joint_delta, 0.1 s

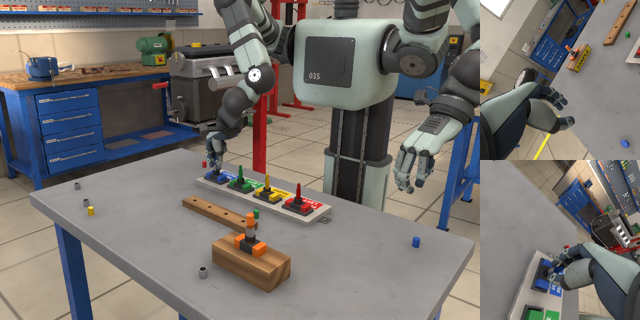R joints 118 -9 39 98 70 -38 106, 411 -142 60, 1 0 -100, -36 -93 0, 11, tips 12 28 104, 20 52 105, 4 52 104, -8 36 47. L joints 146 8 -44 124 -46 2 -43, 433 349 152, -1 0 -100, -96 26 1, 22, tips 12 -22 105, 20 -56 105, 5 -56 105, -9 -34 55. Torso joints 767. Base. Camera 1074 538 411, -70 -63 -34, -67 74 0

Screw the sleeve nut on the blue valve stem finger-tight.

R500500500501499501500506t500498500i499504500m500504500r500499501 L500500500500500500500499t500500500i500500500m500501500r500500500
